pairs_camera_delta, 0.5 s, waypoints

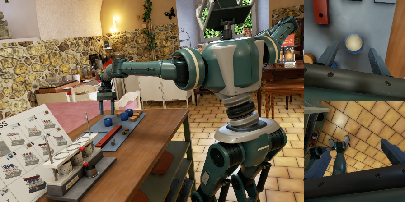R 548 -108 1584, 13 96 25, 91 -22 36, 110. L -264 68 1472, 3 100 3, -91 2 42, 66. Base. Camera 1341, -13 -96 -25

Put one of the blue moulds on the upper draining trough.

L: position x=+2 y=+42 z=+5 grip=-3
